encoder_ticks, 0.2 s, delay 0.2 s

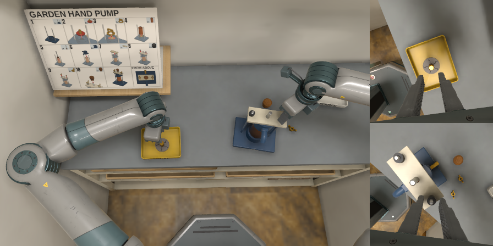R joints 119 38 -110 110 -69 81 32, 552 -186 1034, 0 0 -100, 57 -82 0, 34. L joints 97 51 -95 118 94 -88 -33, 530 253 936, 0 0 -100, 98 -18 0, 32. Torso joints 654. Base. Camera 208 165 1916, 35 -1 -94, -2 -100 0
3406,2483,794,3304,1260,2974,2409,34,3155,2626,967,3393,3120,1045,1669,32,654,0,0,2048

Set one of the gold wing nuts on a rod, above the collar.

3393,2494,793,3196,1260,3010,2197,34,3156,2626,968,3392,3121,1044,1669,32,653,0,0,2048
